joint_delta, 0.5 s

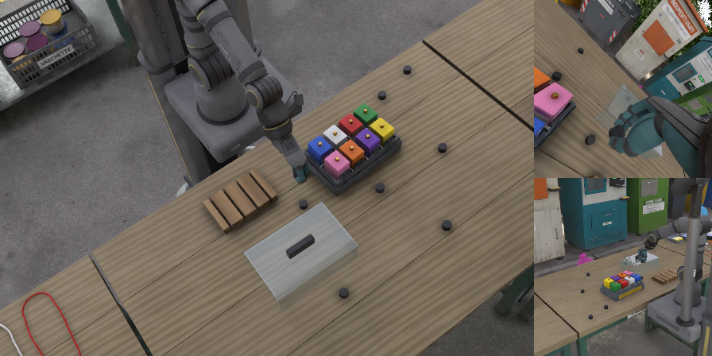R joints -4 -14 -4 134 -14 24 19, 423 -6 132, 0 -1 -100, 99 -14 0, 15, tips 13 25 104, 20 53 105, 5 54 105. Torso joints 521. Base. Camera 1025 -375 1285, -47 23 -85, 57 81 -10

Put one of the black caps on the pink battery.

R482560663467410496689485t500508498i499497499m500496499 B500500500
